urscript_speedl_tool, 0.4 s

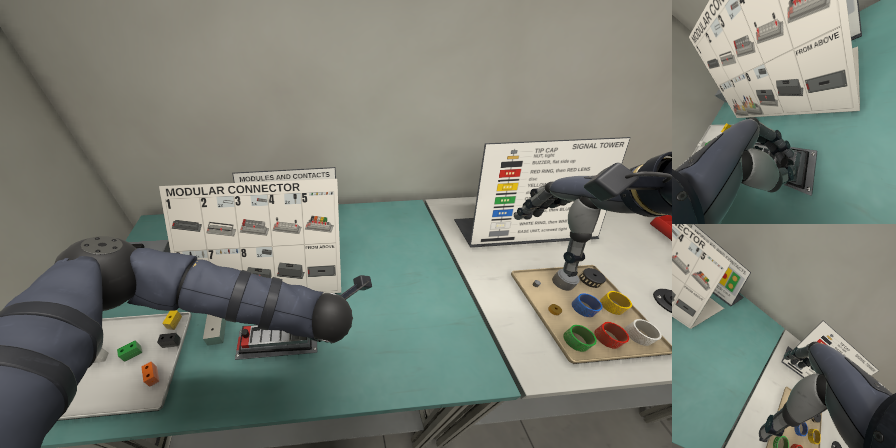R 326 317 310, 0 100 0, -10 0 99, 96, tips 15 -12 123, 21 106 124, 4 106 125, -13 107 122, -28 104 102. L -72 597 308, 0 100 0, 69 0 -72, 9, tips 15 -34 125, 24 -58 125, 6 -58 125, -10 -40 66, -21 -39 59. Base. Head -6 43. Camera 654, 0 68 73, 100 0 0

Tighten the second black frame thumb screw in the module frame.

speedl(in_tool([0.000, 0.000, 0.000, 0.00, 0.00, 0.00]), a=5) # right
rq_move(0) # right
set_thumb([0.000, 0.000, 0.000]) # right
set_index([0.000, 0.000, 0.000]) # right
set_middle([0.000, 0.000, 0.000]) # right
set_ring([0.000, 0.000, 0.000]) # right
set_little([0.000, 0.000, 0.000]) # right
speedl(in_tool([-0.001, 0.000, -0.001, -0.01, 0.01, 1.90]), a=5) # left
rq_move(255) # left
set_thumb([0.005, -0.058, -0.024]) # left
set_index([-0.006, 0.030, -0.010]) # left
set_middle([-0.002, 0.029, -0.012]) # left
set_ring([0.000, 0.000, -0.011]) # left
set_little([0.003, -0.003, -0.011]) # left
set_base([0.000, 0.000, 0.000])
set_head([0.00, 0.00])
